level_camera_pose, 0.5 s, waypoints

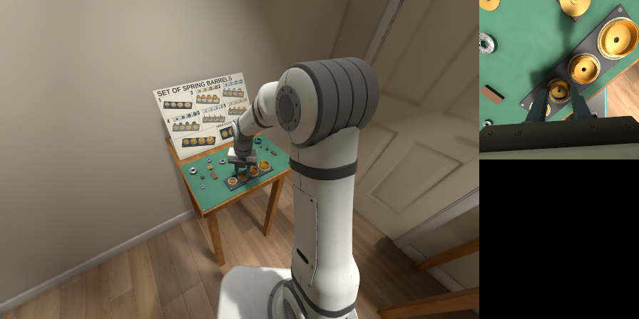R 13 556 492, 0 100 1, 99 0 -14, 35. Base. Camera 595, 0 70 72, 100 0 0
R503639373500600501599500486035 B500500500

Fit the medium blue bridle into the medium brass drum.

R500635413500600501599500486043
